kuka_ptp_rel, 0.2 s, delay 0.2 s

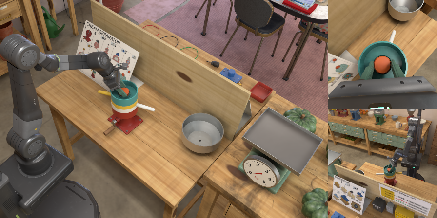R joints 4 21 101 -29 42 -116, 525 -165 240, 30 -35 -89, -77 -64 0, 48. Torso joints 423. Base. Camera -333 -876 1423, 56 31 -76, 55 -84 6

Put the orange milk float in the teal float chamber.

PTP_REL {A1 -0.12, A2 0.10, A3 -0.03, A4 -0.06, A5 0.03, A6 0.17}
GRIP(59.9)
